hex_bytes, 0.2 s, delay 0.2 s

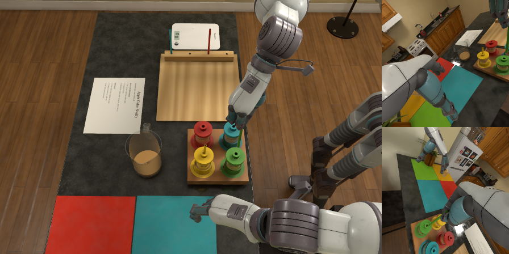R 150 801 531, 0 100 1, -71 0 -71, 0, tips 21 47 154, 24 70 156, 9 54 85. L 94 829 251, 1 100 1, 90 0 -43, 119, tips 21 14 152, 30 -130 154, 6 -130 154. Base. Camera 1125, 1 84 54, 100 -1 0

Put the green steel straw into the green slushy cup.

8047FE848800800800FFF800800800800800800800800800800800800800800800000800800800800800800800800800800800800
